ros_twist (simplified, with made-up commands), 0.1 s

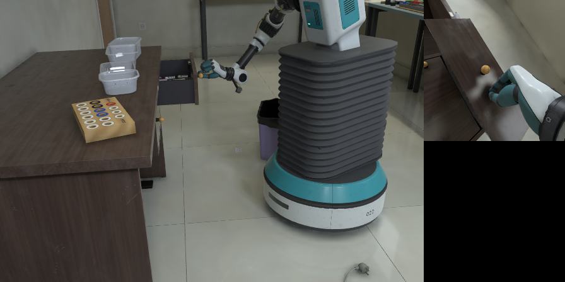R 408 -455 624, 88 -43 -21, 38 37 85, 0, tips 14 40 123, 17 51 125, 6 44 68, -10 42 61, -21 40 55. Base. Camera 1290 1174 1141, -45 -78 -42, -86 51 -3

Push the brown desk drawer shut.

twist: {linear: {x: 0.122, y: -0.058, z: 0.001}, angular: {x: 0.00, y: 0.00, z: 0.00}}
gripper: {position: 0.000}
thumb: {thumb_x: 0.000, thumb_y: 0.000, thumb_z: 0.000}
index: {index_x: 0.000, index_y: 0.000, index_z: 0.000}
middle: {middle_x: 0.000, middle_y: 0.000, middle_z: 0.000}
ring: {ring_x: 0.000, ring_y: 0.000, ring_z: 0.000}
little: {little_x: 0.000, little_y: 0.000, little_z: 0.000}
cmd_vel: {linear: {x: 0.000, y: 0.000}, angular: {z: 0.00}}
